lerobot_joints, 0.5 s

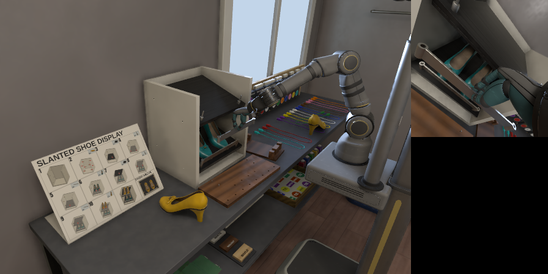R joints -14 18 34 105 -67 46 92, 471 277 238, 15 0 -99, 99 -6 15, 0, tips 12 32 104, 20 43 106, 5 45 104. Torso joints 573. Base. Camera -177 1239 773, 58 -68 -45, -75 -66 2
{"j1.pos": -14.1, "j2.pos": 18.1, "j3.pos": 34.2, "j4.pos": 105.3, "j5.pos": -67.0, "j6.pos": 45.6, "j7.pos": 92.0, "grip.pos": 0, "thumb_x.pos": 12.1, "thumb_y.pos": 32.3, "thumb_z.pos": 103.6, "index_x.pos": 19.9, "index_y.pos": 43.3, "index_z.pos": 105.6, "middle_x.pos": 4.7, "middle_y.pos": 44.6, "middle_z.pos": 104.5, "t1.pos": 573.4, "forward.pos": 0.0, "left.pos": 0.0, "turn_left.pos": 0.0}

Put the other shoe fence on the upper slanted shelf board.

{"j1.pos": -14.2, "j2.pos": 15.9, "j3.pos": 36.5, "j4.pos": 86.7, "j5.pos": -59.1, "j6.pos": 54.1, "j7.pos": 72.3, "grip.pos": 0, "thumb_x.pos": 14.5, "thumb_y.pos": 47.3, "thumb_z.pos": 97.7, "index_x.pos": 18.1, "index_y.pos": 34.9, "index_z.pos": 101.8, "middle_x.pos": 4.8, "middle_y.pos": 38.7, "middle_z.pos": 101.4, "t1.pos": 573.4, "forward.pos": 0.0, "left.pos": 0.1, "turn_left.pos": 0.0}
